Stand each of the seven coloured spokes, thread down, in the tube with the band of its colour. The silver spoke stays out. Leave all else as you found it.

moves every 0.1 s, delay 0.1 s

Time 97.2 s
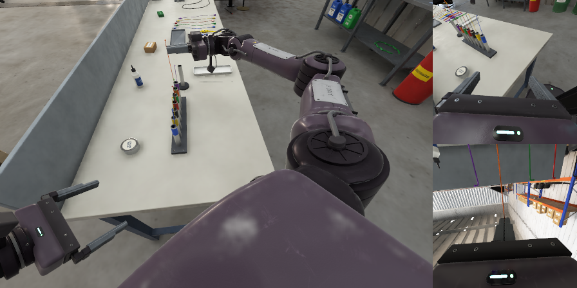C554 R456571403403499476524500403001e562561343 L438599280550556566567523429110e395588166

R500507498
R500510498
R500518498
R500527498
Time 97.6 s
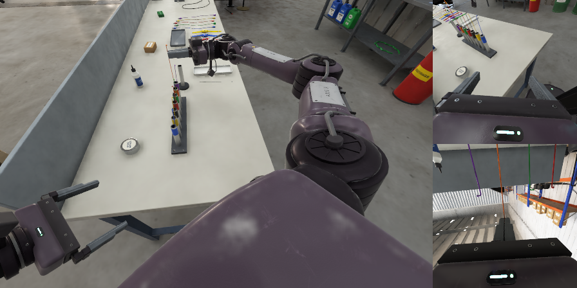C554 R456575403403499475525500403001e562562343 L438599280550556566567523429110e395588166

R500534499
R499538498
R500537498
R500529498
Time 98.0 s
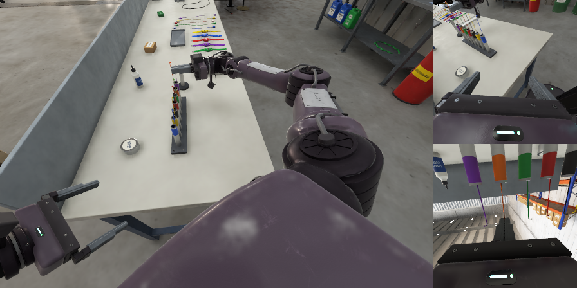C554 R456591403403499475525500403001e559568343 L438599280550556566567523429110e395588166

R500517498
R500507498
hold
hold
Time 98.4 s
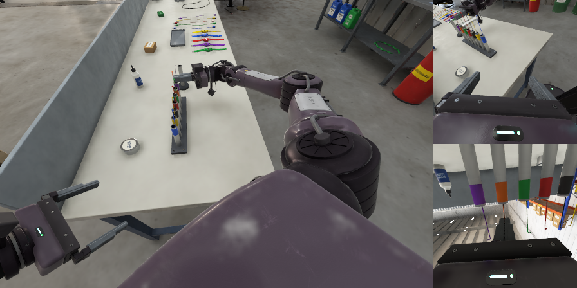C554 R456598403403499476524500403001e556572343 L438599280550556566567523429110e395588166

R500499498500500500515
hold
hold
hold
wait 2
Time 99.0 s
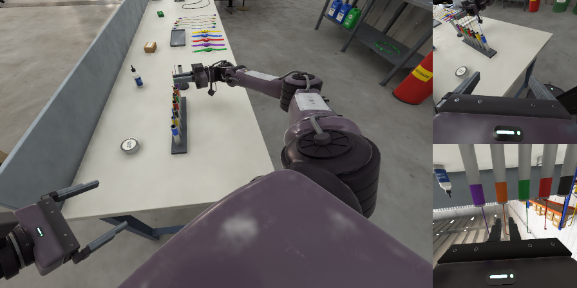C554 R456598403403499476524500403016e556572343 L438599280550556566567523429110e395588166

hold
hold
R502498499500500500516
R513496501
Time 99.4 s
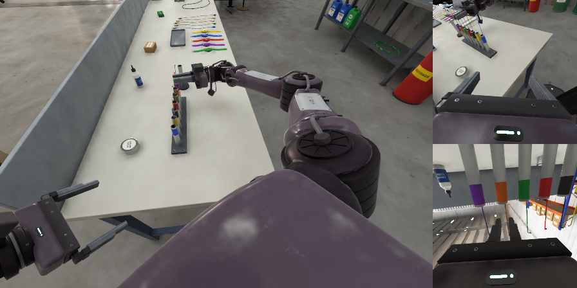C554 R456598403403499475525500403016e556572343 L438599280550556566567523429110e395588166

R526494504
R537487506
R543479506
R544473505
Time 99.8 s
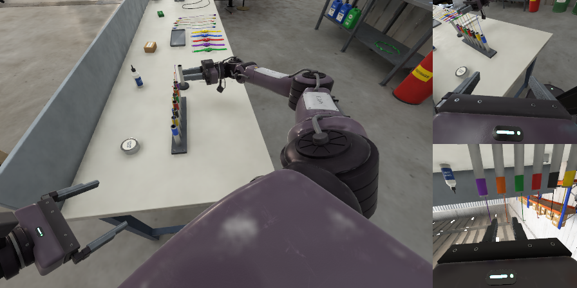C554 R469594405403499476524500403032e561570341 L438599280550556566567523429110e395588166

R542472504
R535476504
R527481503
R519487501
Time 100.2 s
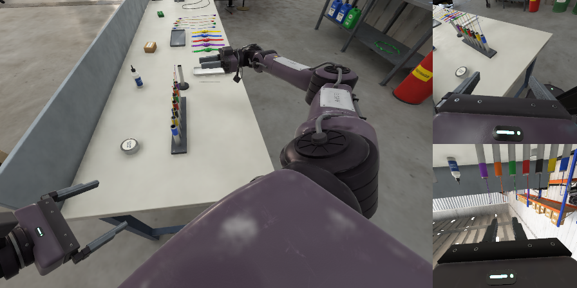C554 R486584408403499476524500403032e570565338 L438599280550556566567523429110e395588166

R513492500
R506495499
hold
R500499498
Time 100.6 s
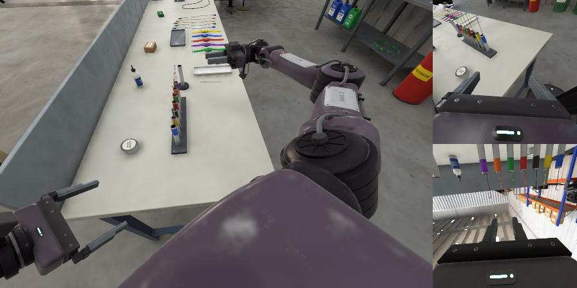C554 R490581409403499476524500403032e572563337 L438599280550556566567523429110e395588166

hold
hold
hold
hold
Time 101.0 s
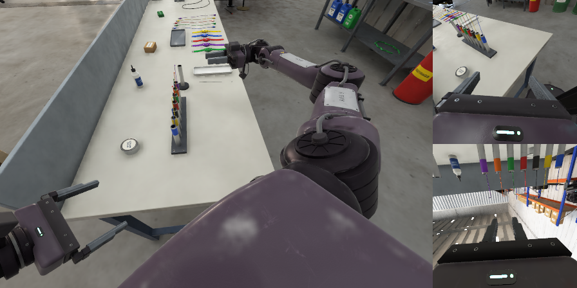C554 R490581409403499476524500403032e572563337 L438599280550556566567523429110e395588166

hold
hold
hold
hold
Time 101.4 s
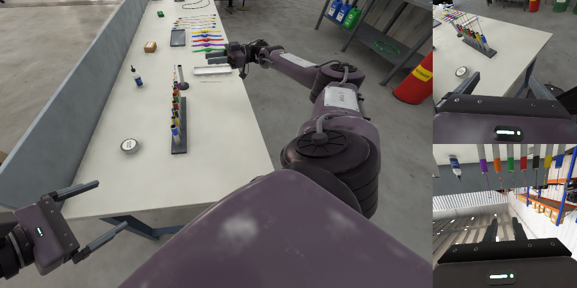C554 R490581409403499476524500403032e572563337 L438599280550556566567523429110e395588166

done
